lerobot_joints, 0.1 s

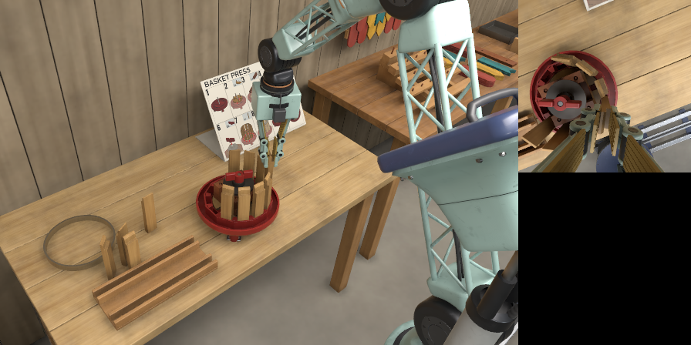R joints 8 25 109 0 46 22, 705 -99 227, 0 0 -100, -50 -86 0, 15. Torso joints 23. Base. Camera -66 687 1096, 55 -53 -64, -66 -75 6
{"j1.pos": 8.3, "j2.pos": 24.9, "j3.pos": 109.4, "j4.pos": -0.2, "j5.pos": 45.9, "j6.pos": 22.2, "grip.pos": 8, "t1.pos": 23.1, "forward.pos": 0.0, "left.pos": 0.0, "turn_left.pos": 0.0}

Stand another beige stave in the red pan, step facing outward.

{"j1.pos": 8.3, "j2.pos": 25.2, "j3.pos": 110.1, "j4.pos": -0.2, "j5.pos": 44.5, "j6.pos": 22.2, "grip.pos": 0, "t1.pos": 23.2, "forward.pos": 0.1, "left.pos": 0.0, "turn_left.pos": 0.0}
